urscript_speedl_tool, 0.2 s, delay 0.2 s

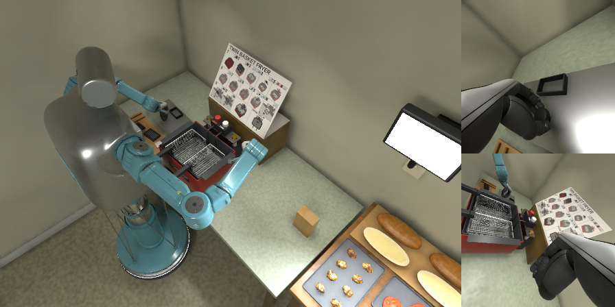R 59 1007 756, 0 100 0, -3 0 100, 0, tips 21 44 81, 17 48 124, 6 44 75. L -402 1298 1310, 0 100 0, -13 0 -99, 25, tips 16 -27 124, 22 -67 125, 4 -67 125. Base. Camera 2139, -1 78 62, 100 1 0

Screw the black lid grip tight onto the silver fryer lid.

speedl(in_tool([0.000, 0.000, 0.000, 0.00, 0.00, 0.00]), a=5) # right
rq_move(255) # right
set_thumb([0.000, 0.000, 0.000]) # right
set_index([0.000, 0.000, 0.000]) # right
set_middle([0.000, 0.000, 0.000]) # right
speedl(in_tool([0.000, 0.003, 0.000, -0.01, 0.03, 1.79]), a=5) # left
rq_move(225) # left
set_thumb([-0.001, 0.024, 0.006]) # left
set_index([-0.001, -0.016, 0.005]) # left
set_middle([0.000, -0.005, 0.000]) # left
set_base([0.000, 0.000, 0.00])
